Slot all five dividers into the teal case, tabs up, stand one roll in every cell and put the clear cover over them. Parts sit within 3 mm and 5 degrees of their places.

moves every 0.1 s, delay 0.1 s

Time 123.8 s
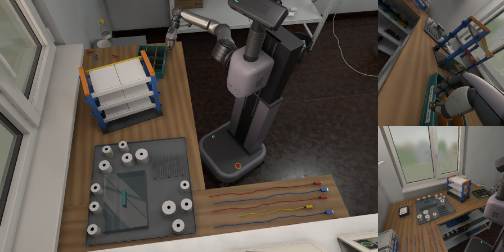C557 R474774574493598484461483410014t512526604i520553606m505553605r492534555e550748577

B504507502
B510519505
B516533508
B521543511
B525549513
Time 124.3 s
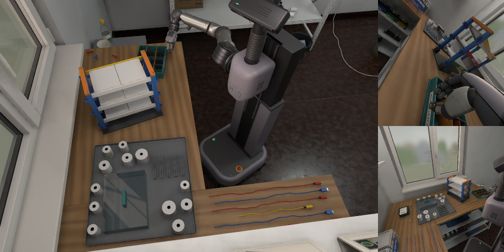C557 R473775565493598484462482409014t512526604i520553606m505553605r492534555e550748568

B526551513
B524549512
B521543511
B517534509
B511521506
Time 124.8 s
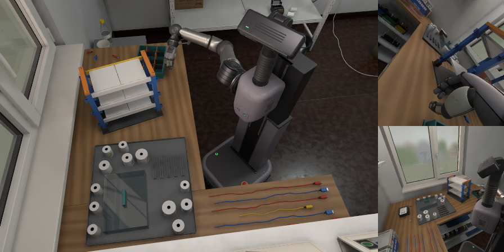C557 R474774530494599484466483407014t512526604i520553606m505553605r492534555e551748537

hold
hold
hold
hold
hold
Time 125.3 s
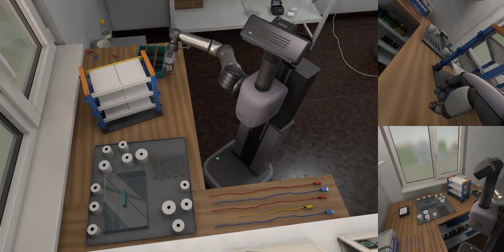C557 R474775524494598483467482407014t512526604i520553606m505553605r492534555e550748531

hold
hold
R500498499t500499500m500501500
R500489498500501499500t500491500i500509500m500509500
R501476497500502499500t500482500i500517500m500517500
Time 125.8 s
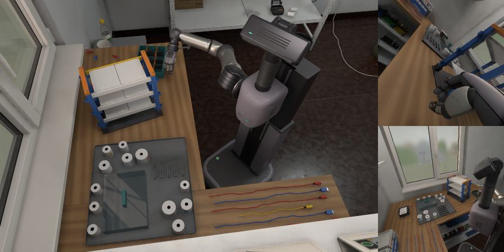C557 R474774523494598484467483407014t512526604i520553606m505553605r492534555e551748531

R502459495500503498500t501478500i500522500m500521500
R505446492500504497500
R508437487500505497500e499484504
R512434481500505496500e498483504
R516435475500505496500t500499500e500485503
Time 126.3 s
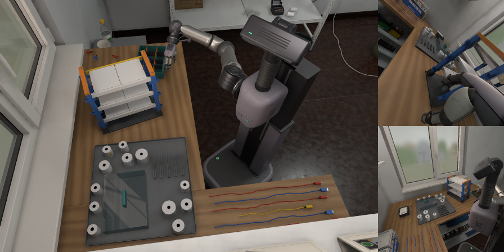C557 R476758521496599484462484409059t513504605i520576606m505575605r492534555e550743533

R520438469500505496500
R523442464500506497500
R525445460499505497500
R526449456499505496500
R527453453499505496500
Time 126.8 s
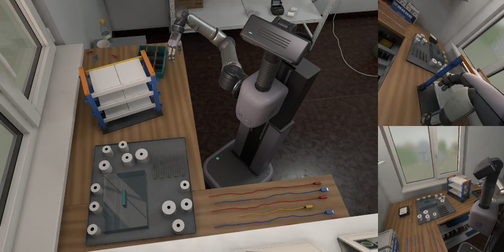C557 R484732509500599484454486412061t513502604i520576606m505576605r492534555e551736534

R528457449499505496500
R529461446499505496500
R529464443499505497500
R527468442499505497500
R524474444499504497500
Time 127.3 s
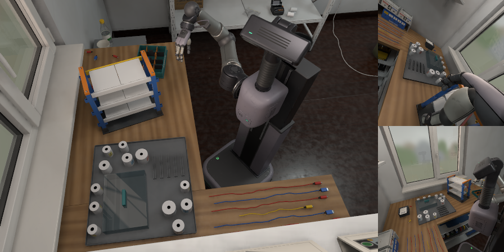C557 R496714488503599484447488416061t513503605i520576606m505576605r492534555e550729534

R521479448498504497500e471488498
R519482450498504497500e438502492
R519483445498504497500e408504479
R519483439499504497500e397493464
R519484433499505497500e404479452
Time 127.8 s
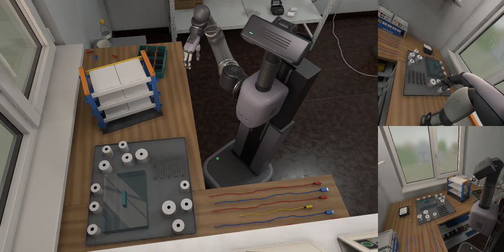C557 R505704466506598482442489419061t513503605i520576606m505576605r492534555e531725532

R519486430499505497500e419469444
R518488428498505497500e438463445
R515491428498505497500e456458446
R513494427499505497500e471456452
R510497427499505497500e479458452
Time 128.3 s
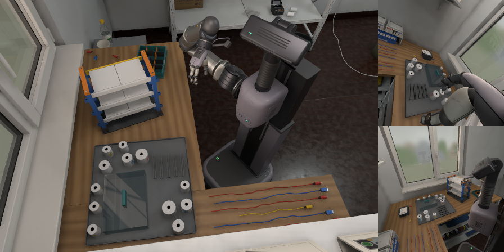C557 R512699438509598480436490424061t513503605i520576606m505576605r492534555e498713510

R507499427498505497500e483462450
R504501427498505497500e485468447
R501504427498505497500e487474445
R498506427498505497500e490479444
R495509428498505497500e492485445
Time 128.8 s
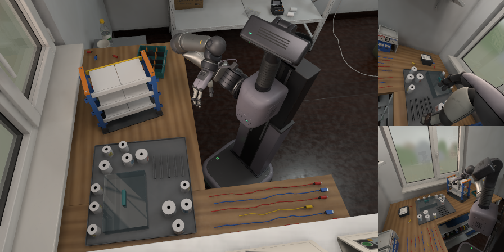C557 R515698408512597478430492429061t513503605i520576606m505576605r492534555e490697488

R493511429498505497500e494490446
R491514429498505497500e496494447
R488517430498505497500e498498449
R486520431497505497500e500502451
R484523433497505497500e501506453
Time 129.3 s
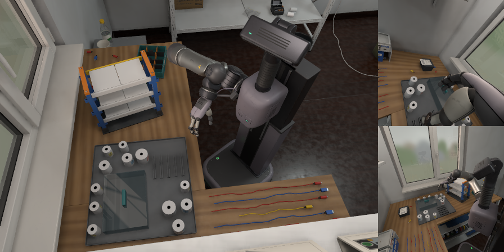C557 R512703378514596476425494434061t513503605i520576606m505576605r492534555e488692465

R482526435497505497500e502509454
R480529436498505497500e503512455
R479533438498505497500e504515456
R478536441498505497500e505518458
R477540444497505497500e505521461
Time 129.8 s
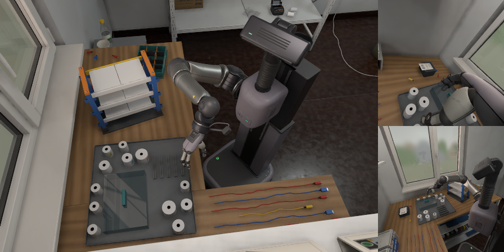C557 R505714351516595472420496440061t513503605i520576606m505576605r492534555e490695445

R477544447497505497500e506524462
R477548451497505497500e507527464
R478552455497506497500e508529466
R479556459497506497500e508532469
R480559464497506497500e508535472
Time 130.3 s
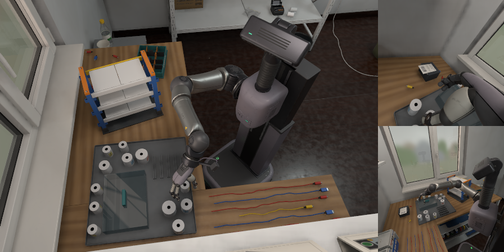C557 R496732328518593468416497446061t513503605i520576606m505576605r492534555e493704429

R482564470497506497500
R485567476497506497500
R489569482497506497500
R493566488498505497500e506537489
R496558493498504498500
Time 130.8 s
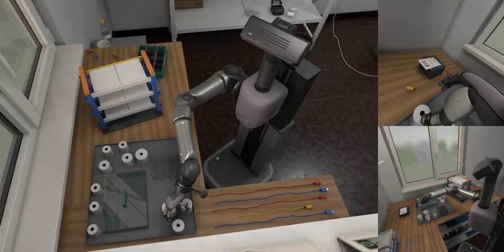C557 R489758315519591463412499453061t513503605i520576606m505576605r492534555e496718419

R498547498498503499500
R500533500
R501520501
R501510500500501500500
hold
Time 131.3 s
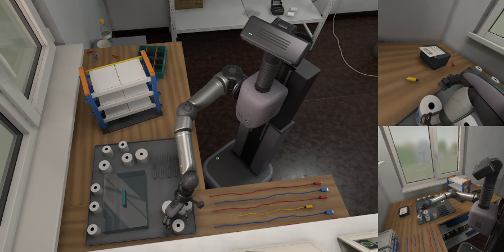C557 R488777314519590460410500457061t513503605i520576606m505576605r492534555e498728417

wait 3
R501499501
R501500501
R500504501
R500510500
R500516500
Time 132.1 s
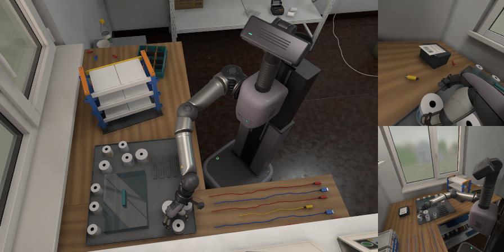C557 R488779314519590460410500457061t513503605i520576606m505576605r492534555e498728416

R501518500
R501514500
R501509500
hold
hold
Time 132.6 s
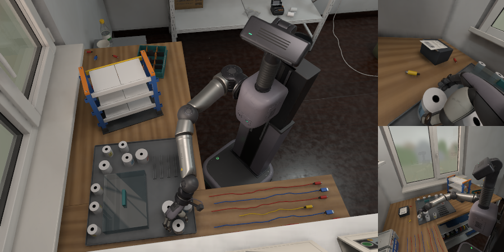C557 R488785313519590460410500457061t513503605i520576606m505576605r492534555e499731416

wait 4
R501499501
R502499502
hold
hold
R501499501
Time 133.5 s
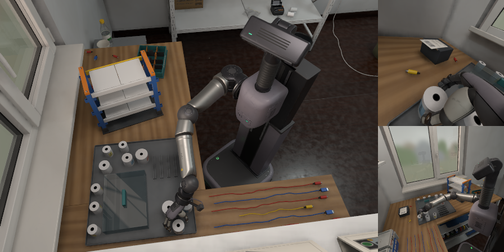C557 R488785314519590460410500457061t513503605i520576606m505576605r492534555e499731416

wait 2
Rt500503500i500498500m500497500
R501500500t500505500i500496500m500495500
Rm500495500
Rt500505500i500496500m500495500
Rt500504500i500496500m500495500
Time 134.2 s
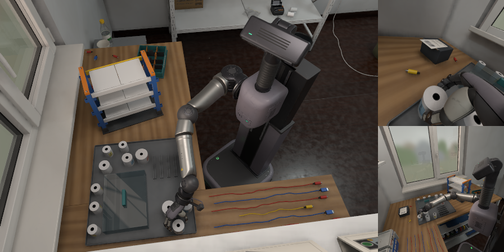C557 R488786314519590460410500457052t513507605i520573606m505571605r492534555e499731416

Rt500504500i500496500m500495500
Rt500504500i500496500m500498500
Rt500499500i500496500m500500499
Ri500495500m500501500
Rt500506500i500498500m500496500
Rt500515499i500496499m500493499r500500498
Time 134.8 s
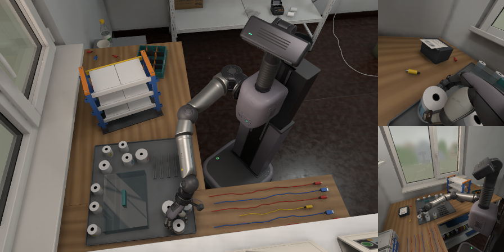C557 R488786314519590460410500457047t513508605i520567606m505568605r492534555e499731416

R501498501t501520497i500494499m500491498
R501489501i499493499r500500497
R501476500t501518497i499491499m500490498e497491503
R501458500r500500498e495482503
R500443501r500500498e495475505
R501433502e496470505
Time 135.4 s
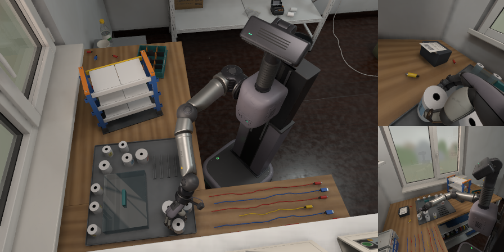C557 R488779314519590460409500457044t513511604i520568605m505567605r492534552e498729417

R501428503r500500498
R503428506500501500500
R503427511500502500500r500501498
R503429519500502500500e496465514
R504431526500502500500e493469520
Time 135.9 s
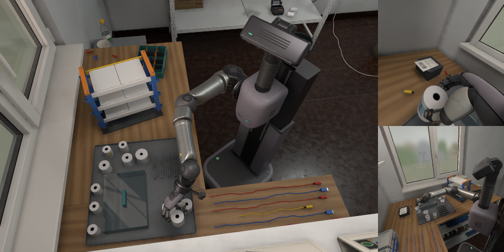C557 R488751316518590460409500458044t513511604i520568605m506567605r492534549e497715419

R504435533500502500500r500501499
R505438538500502500500
R505442544500502500500
R506445549500502500500e490475538
R505450554500502500500e489479541
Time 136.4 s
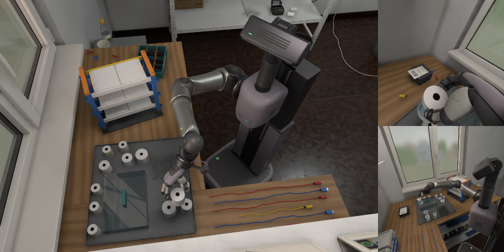C557 R490724329517590459408500461044t513511604i520568605m506567605r492536548e493701430

R505454557500502500500e490482543
R504459561501502500500e491484546
R504462563501503500500e493487548
R503466565e494491550
R503469566500503500500e495495551
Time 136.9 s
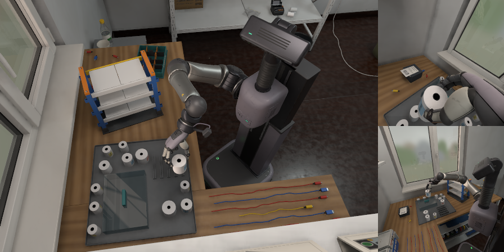C557 R491705353516590459407500464044t513511604i520568605m506567605r492536548e489694449

R501473568e497498552
R500477569501503500500e499501553
R499480570e501505553
R499482570501503500500e503508553
R498485570e505512553
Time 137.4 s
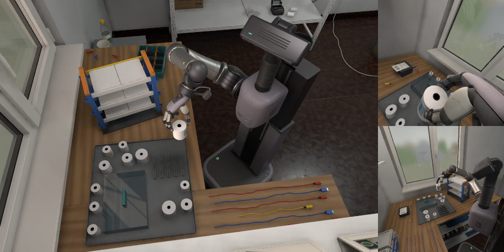C557 R491694382514590458405500468044t513511604i520568605m506567605r492536548e488693471

R497487571500503500500e508515552
R495490571500503499500e510518551
R494492571500503499500e512521550
R493495571501503500500e514524547
R492496571501503500500
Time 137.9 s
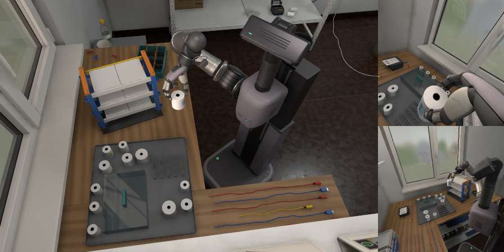C557 R489689412513589457404500472044t513511604i520568605m506567605r492536548e491699493

R491498571501503500500
R490499571501503500500
R489502571501503500500
R489503569501503500500
R490504558500503500500
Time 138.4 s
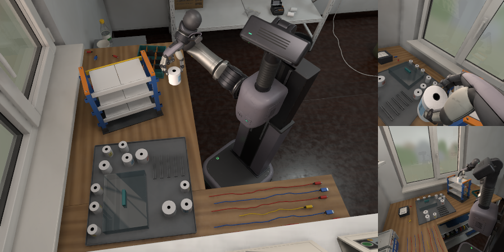C557 R484688442510590457403500476044t513511604i520568605m506567605r492536548e499711510

R492504546
R493504537500502500500t502518497r500501499
R492504535
R490506540501502500500
R489508548501503500500
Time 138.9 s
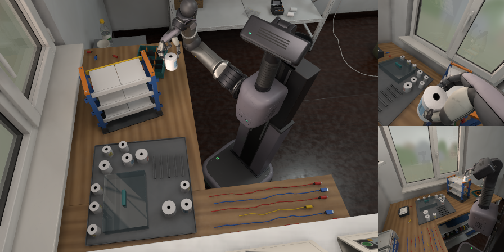C557 R480690463509590456402500479044t513511604i520568605m506567605r492536547e505720518

R486511555501504500500
R485514561501504500500e532515522
R483517564501504500500e532513520
R482520565500504500500
R481524564500504500500
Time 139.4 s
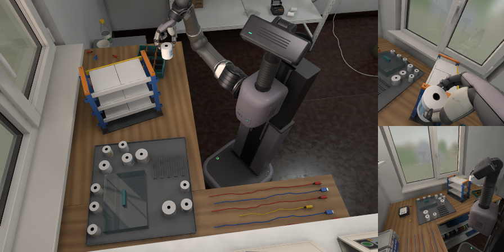C557 R474695486508590457401500483044t514511605i520568605m506567605r492537547e515726526

R481527562500504500500
R480532560501505500500
R480535558501505500500
R480539556501505500500
R480542553501505501500
